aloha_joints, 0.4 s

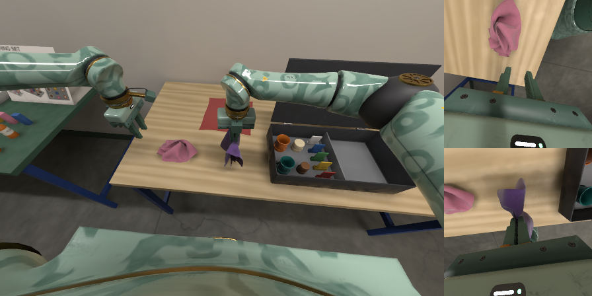R joints 91 12 -96 88 -125 100 41, 459 -8 191, 0 -1 -100, 8 -100 1, 4. L joints 117 59 -124 109 -109 86 -70, 441 316 220, 0 0 -100, -100 3 0, 30. Torso joints 380. Base. Head 5 55. Camera 124 6 606, 57 5 -82, 9 -100 0
[2.035, 1.023, -2.156, 1.902, -1.903, 1.501, -1.226, 0.27, 1.592, 0.208, -1.676, 1.533, -2.178, 1.751, 0.712, 0.03, 0.380, 0.000, 0.000, 0.000, 0.086, 0.961]

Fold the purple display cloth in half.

[2.035, 1.023, -2.156, 1.903, -1.903, 1.501, -1.225, 0.27, 1.675, 0.255, -1.669, 1.575, -2.114, 1.788, 0.553, 0.00, 0.380, 0.000, 0.000, 0.000, 0.085, 0.960]
